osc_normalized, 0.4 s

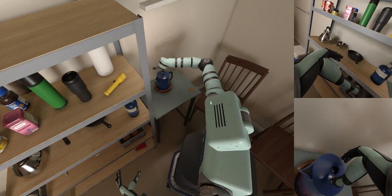R 487 -591 206, 0 -1 -100, 24 -97 1, 57, tips 13 4 104, 17 75 105, 3 74 105. L 417 238 312, 27 -88 -39, -95 -31 2, 81, tips 13 10 103, 18 -89 104, 3 -89 105. Base. Camera 243 260 1023, 28 -53 -80, -93 -34 -10

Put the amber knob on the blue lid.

[-0.077, -0.005, 0.127, -0.043, -0.056, -0.146, -0.43, 0.000, 0.000, 0.000, 0.000, 0.000, 0.000, 0.000, 0.000, 0.000, 0.002, -0.002, 0.000, 0.000, 0.000, 0.000, -1.00, 0.000, 0.000, 0.000, 0.000, 0.000, 0.000, 0.000, 0.000, 0.000, 0.000, 0.000, 0.000]
